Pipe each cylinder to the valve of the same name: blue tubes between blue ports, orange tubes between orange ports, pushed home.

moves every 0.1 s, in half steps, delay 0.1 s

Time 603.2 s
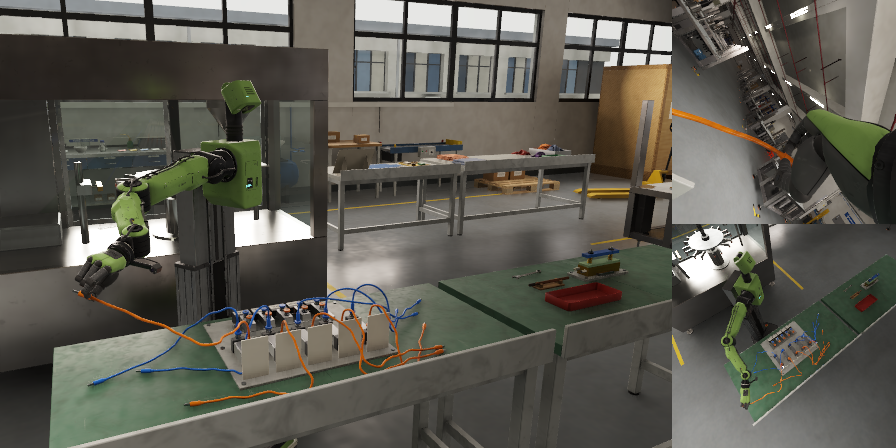C515 R368619524459567438520441422000t518537605i519557607m506545562r490544555e355586640

Rt502510495i503487491
Rm500500501r500499500
hold
hold
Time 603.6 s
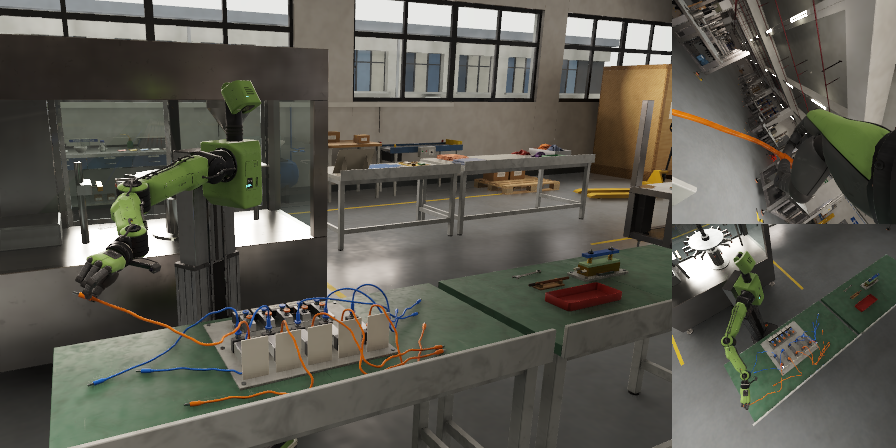C515 R368619523461568437521440423000t518536605i519557607m506546562r490543555e355586640

hold
R501498503
hold
R500498500
hold
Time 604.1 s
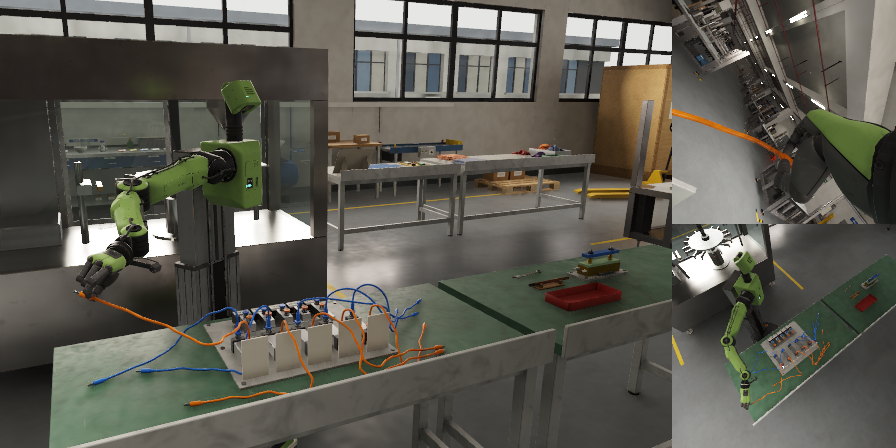C515 R368619523461567437521440423000t518536605i519557607m506546562r490543555e355585640

hold
hold
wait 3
B500500502
B498500511
